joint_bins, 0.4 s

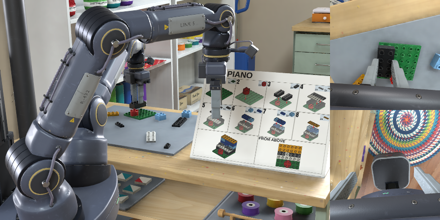R joints -36 39 5 65 -18 90 43, 440 40 257, 0 0 -100, 0 -100 0, 110. L joints 76 43 -25 38 17 81 -40, 90 808 64, 0 0 -100, 79 -62 0, 24. Torso joints 430. Base. Camera 494 -1295 642, -13 95 -28, 99 13 -3

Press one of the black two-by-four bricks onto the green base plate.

128 128 128 128 128 128 128 255 128 130 129 131 128 123 128 1 128 128 128 128
